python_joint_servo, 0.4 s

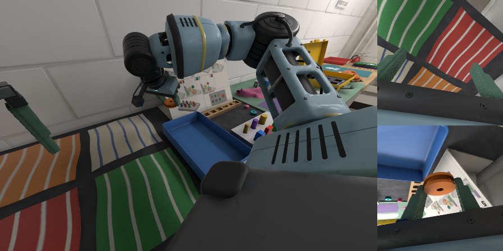R joints -12 130 55 108 87 -103 123, 513 -395 147, 13 -56 -82, 97 23 0, 49. L joints 155 11 -83 88 120 -103 82, 432 -2 239, 0 0 -100, 0 100 0, 110. Torso joints 296. Base. Head -54 37. Camera 198 -71 370, 46 -65 -60, -81 -58 0
right.servo_j([-0.208, 2.271, 0.964, 1.891, 1.520, -1.805, 2.153])
right.gripper.move(0.049)
left.servo_j([2.699, 0.196, -1.440, 1.532, 2.098, -1.801, 1.435])
left.gripper.move(0.110)
torso.move(0.296)
base.move(0.000, 0.000, 0.000)
head.move(-0.951, 0.649)

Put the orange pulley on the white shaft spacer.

right.servo_j([-0.169, 2.255, 0.930, 1.905, 1.518, -1.785, 2.116])
right.gripper.move(0.039)
head.move(-0.949, 0.650)
